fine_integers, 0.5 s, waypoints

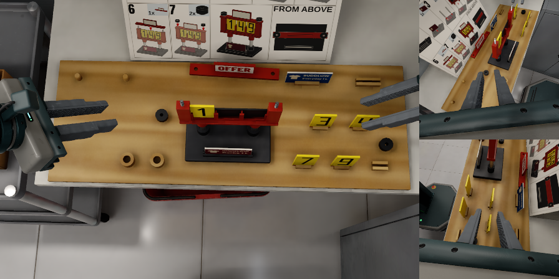R 601 -280 110, -4 62 -79, 100 0 -5, 36. L 549 182 233, 32 -56 -77, -87 -50 0, 24. Base. Camera 314 -18 1040, 24 3 -97, 3 -100 -3
60095,-28046,11032,-18346,-18101,-5859,3573,54857,18210,23329,23103,-13315,8416,2421,0,0,0

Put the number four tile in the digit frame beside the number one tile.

60507,-28408,7407,-18348,-18097,-5815,3573,54844,18246,23325,23097,-13314,8423,2421,-12,3,1
